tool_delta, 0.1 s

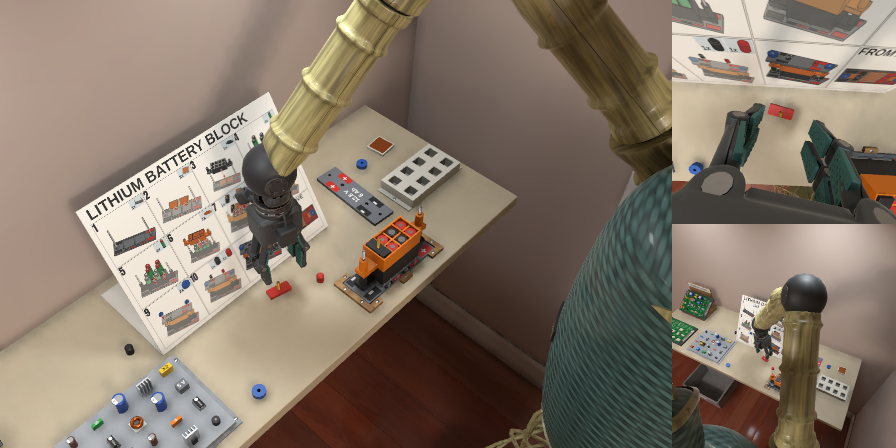R -104 1023 825, 1 100 1, 84 -1 55, 59. Camera 1964, 0 75 67, 100 0 0

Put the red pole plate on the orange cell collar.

R503494522501500501500
